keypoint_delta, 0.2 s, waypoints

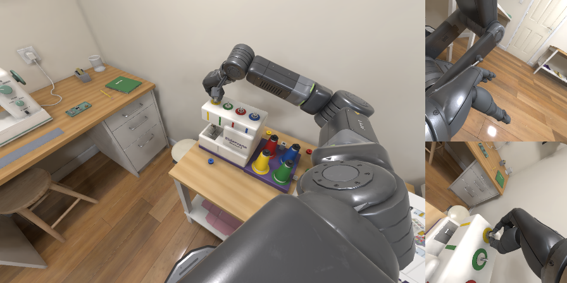R 17 400 577, 18 94 29, -82 -2 57, 5, tips 16 32 124, 16 59 125, 6 45 63, -10 43 57, -22 41 51. L -219 879 -345, 12 47 -88, -99 3 -12, 96, tips 15 12 123, 21 -106 124, 4 -106 125, -13 -107 122, -28 -104 102. Base. Head -37 49. Camera 1419, 1 76 65, 100 -1 0

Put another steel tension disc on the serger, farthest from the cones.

R500505500495500503504501497t501507498i500493498m500500501r500500500l501500501 L500500500 B500500500
